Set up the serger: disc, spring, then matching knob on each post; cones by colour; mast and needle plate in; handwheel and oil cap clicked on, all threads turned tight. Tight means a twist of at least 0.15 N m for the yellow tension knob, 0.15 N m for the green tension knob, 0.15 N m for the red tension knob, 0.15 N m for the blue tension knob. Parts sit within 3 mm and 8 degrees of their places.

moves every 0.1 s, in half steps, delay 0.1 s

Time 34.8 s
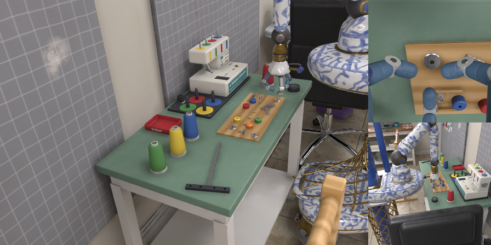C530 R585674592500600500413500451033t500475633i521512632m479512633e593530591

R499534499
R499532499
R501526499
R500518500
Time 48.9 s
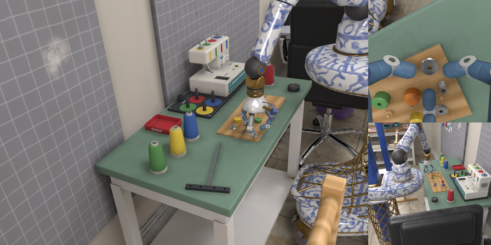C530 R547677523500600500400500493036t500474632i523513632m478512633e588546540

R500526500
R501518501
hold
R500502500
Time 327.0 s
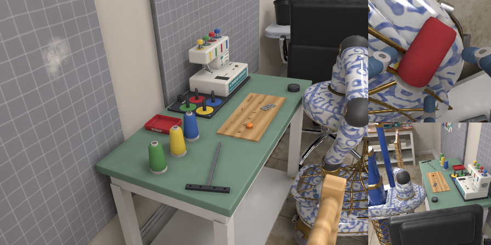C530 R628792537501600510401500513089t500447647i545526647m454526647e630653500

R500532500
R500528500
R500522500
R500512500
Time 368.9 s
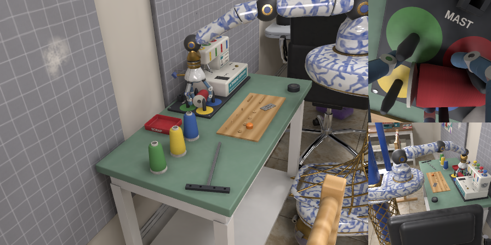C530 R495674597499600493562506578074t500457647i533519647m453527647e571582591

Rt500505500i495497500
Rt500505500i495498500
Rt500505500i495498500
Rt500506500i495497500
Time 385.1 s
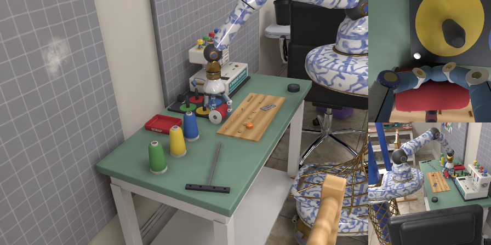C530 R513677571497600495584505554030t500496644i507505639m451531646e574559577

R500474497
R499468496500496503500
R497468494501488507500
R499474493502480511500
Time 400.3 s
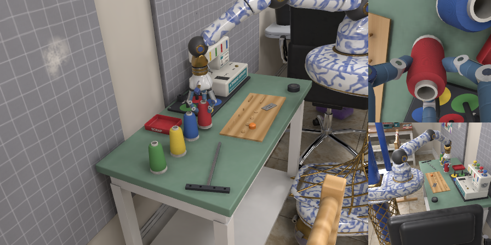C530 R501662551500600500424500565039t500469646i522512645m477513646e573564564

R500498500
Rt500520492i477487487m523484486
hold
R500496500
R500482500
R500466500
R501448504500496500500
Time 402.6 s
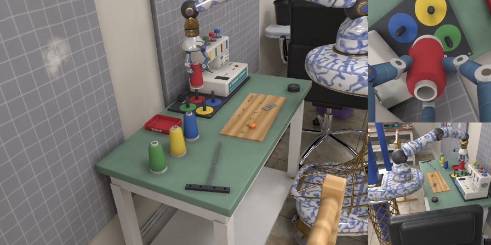C530 R496639600500600500400500503039t500469646i522512645m477512646e575557590

R494518561500484500500
R496522539503490500500
R498522521503494500500
R500514506
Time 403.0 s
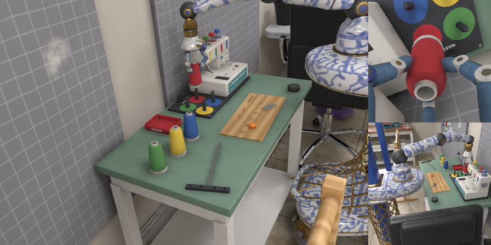C530 R495643611500600500400500493039t500469646i522512645m477512646e574566596

hold
Ri478485487
hold
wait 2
R501510499
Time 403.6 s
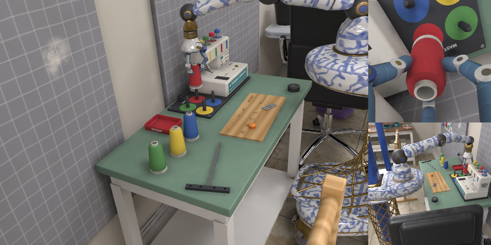C530 R495645611500600501400500492039t500469646i522511645m477512646e574567596

R501522499
R503532500
R503536500
R500538500
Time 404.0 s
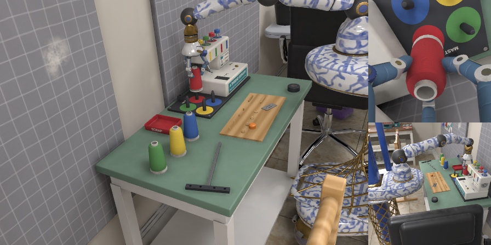C530 R496650611500600501400500492039t500469646i522511645m477512646e573569596

R500540500
R500540500
R500536500499500501500
R500528500
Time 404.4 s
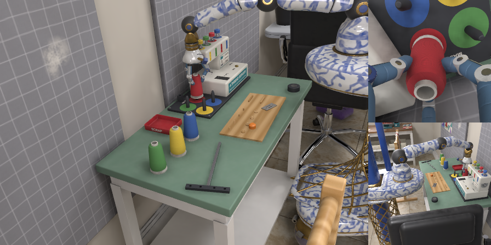C530 R495658611500600500400500492039t500469646i522511645m477512646e573574596

R501518501
R500510500
R500502500
hold
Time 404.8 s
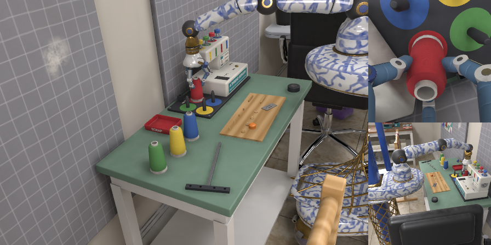C530 R495662611500600500400500492039t500469646i522511645m477512646e572577597

hold
Rt500511497i489492495m512491495
Rt500499500i499500500m501500500
Ri501500500m499500500
Rt500499500i501501500m499500500
Rt500498500i501501500m499500500
R500498500t500498500i502501500m498501500
R500486500t500492500i510506500m491506500
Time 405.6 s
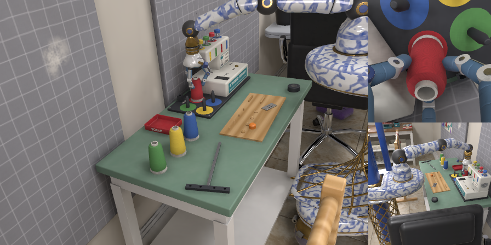C530 R495662611500600500400500492044t500466646i524513646m474513646e572577596

R500470500t500494500m491507500
R503450500500498500500t500497500
R504436499500494500500i503503500m497502500
R516430491500486500500
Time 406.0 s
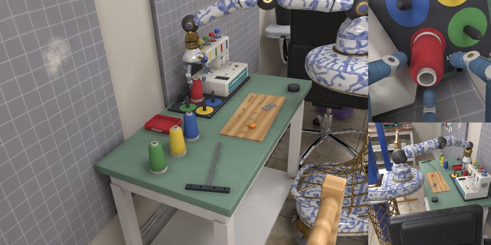C530 R496654611500600500400500491062t500460646i533518646m466520646e573572597

R530436483500478500500
R549454473500474497500
R563476465500470497500
R571500458499468499500e539420504
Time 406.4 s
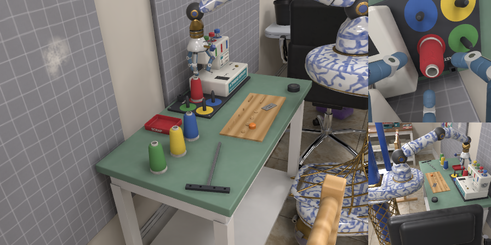C530 R503643607500600500403500476063t500460646i534520646m465519646e578555597

R572514454500468500500e535436505
R565520453499472499500e526454498
R552520454499478499500e517468489
R534514460499486499500e509482489
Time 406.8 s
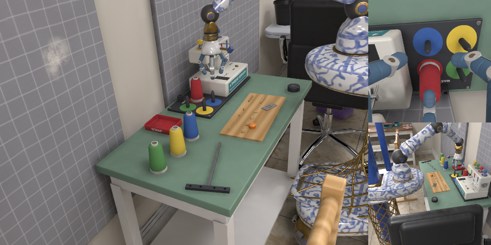C530 R517646597499600500411499455063t500460646i534520646m465519646e585540597

R518506469
R509502483500498497500
hold
R500498500500500500500
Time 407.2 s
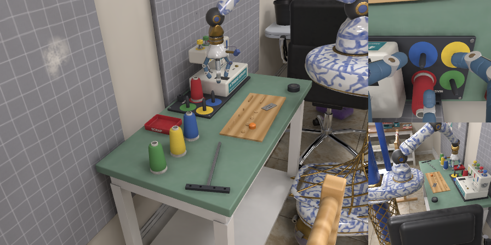C530 R521647592500600500413500451063t500460646i534520646m465519646e586537595

hold
hold
hold
R500500500 B500502500
B500507500
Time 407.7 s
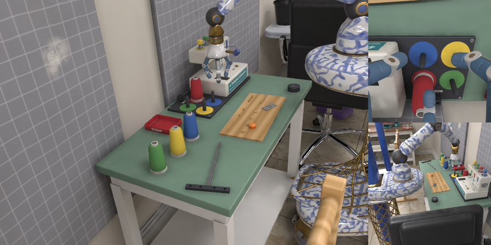C530 R520647592500600500413500451063t500460646i534520646m465519646e586537595

B500512500
B500517500
B499522500
B499527500
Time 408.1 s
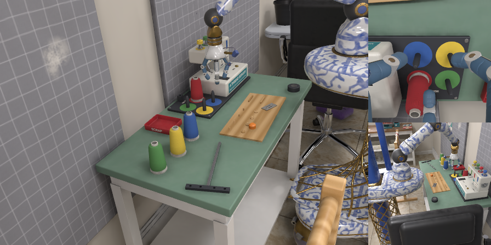C530 R518647588500600500413500451063t500460646i534520646m465519646e584537591

B499531500
B500535500
B500539500
B499542501
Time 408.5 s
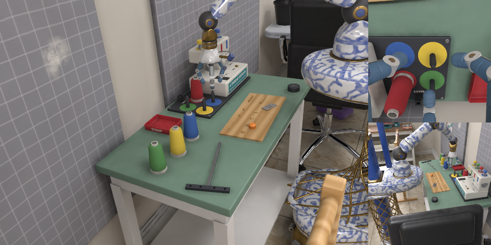C530 R512647577500600500413500451063t500460646i534520646m465519646e578537580

B499545501
B499548500
B499551500
B499553500
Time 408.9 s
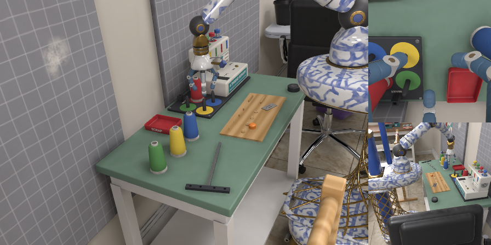C530 R502647561500600500413500451063t500460646i534520646m465519646e568537564

B499554501
B499554500
B499555500
B499555500
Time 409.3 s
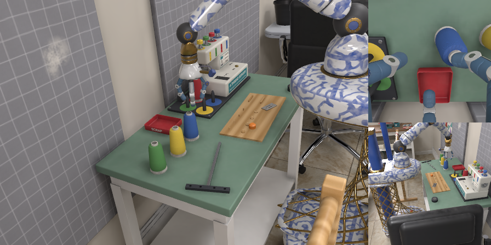C530 R491647541500600500413500451063t500460646i534520646m465519646e557537544

B499555501
B499554501
R500500500 B499552500
B499550500
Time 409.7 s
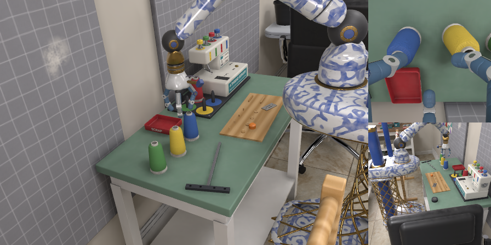C530 R479647521500600500413500451063t500460646i534520646m465519646e545537524

B499548500
B500545500
B500542500
B499539500
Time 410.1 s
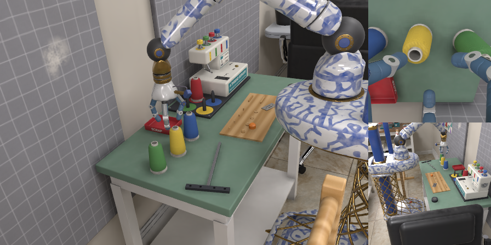C530 R469647503500600500413500451063t500460646i534520646m465519646e535537507

B499535500
B499530501
B500526501
B500521500
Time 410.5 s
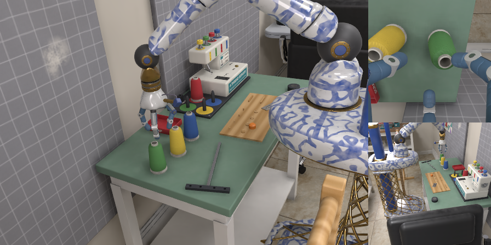C530 R462647490500600500413500451063t500460646i534520646m465519646e527537494

B500517500
B500511500
B500506500
hold
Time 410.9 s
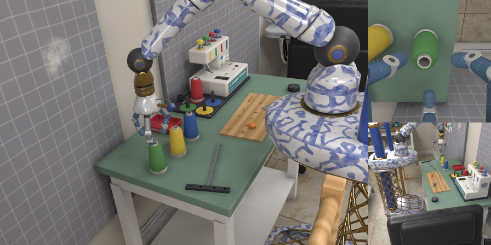C530 R458647484500600500413500451063t500460646i534520646m465519646e523537487

hold
hold
hold
R503510506m501500500
R504520510t500506499i493496499m508496498
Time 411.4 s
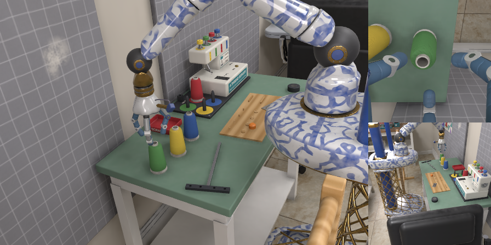C530 R458647484500600500413500451063t500460646i534520646m465519646e523537487

R504530513t500502500i499499500m502499500
R504538513t500505499i494496499m507496499
R503542509t500499501i502501501m498501501
R503542506
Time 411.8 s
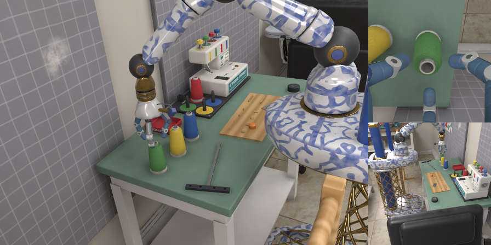C530 R458653486500600500413500451055t500464646i530517646m470517646e522540488

R501542501
R501540501
R500530500
R500520500
